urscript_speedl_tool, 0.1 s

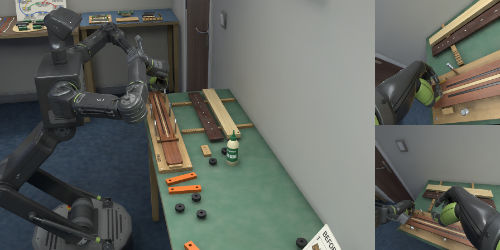R -132 684 1717, -14 71 69, 98 0 19, 7, tips 15 31 124, 16 62 125, 7 44 74, -10 41 66, -21 39 60. L -146 863 1911, 0 100 0, -93 0 -37, 0, tips 18 -37 106, 19 -52 108, 7 -44 65, -10 -42 58, -22 -41 52. Base. Camera 916, 0 48 87, 100 0 0

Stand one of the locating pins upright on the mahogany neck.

speedl(in_tool([0.000, 0.000, 0.000, 0.00, 0.00, 0.00]), a=5) # right
rq_move(238) # right
set_thumb([0.000, 0.000, 0.000]) # right
set_index([0.000, 0.000, 0.000]) # right
set_middle([0.000, 0.000, 0.000]) # right
set_ring([0.000, 0.000, 0.000]) # right
set_little([0.000, 0.000, 0.000]) # right
speedl(in_tool([0.000, 0.000, -0.017, 0.00, 0.00, 0.00]), a=5) # left
rq_move(255) # left
set_thumb([0.000, 0.000, 0.000]) # left
set_index([0.000, 0.000, 0.000]) # left
set_middle([0.000, 0.000, 0.000]) # left
set_ring([0.000, 0.000, 0.000]) # left
set_little([0.000, 0.000, 0.000]) # left
set_base([0.000, 0.000, 0.00])
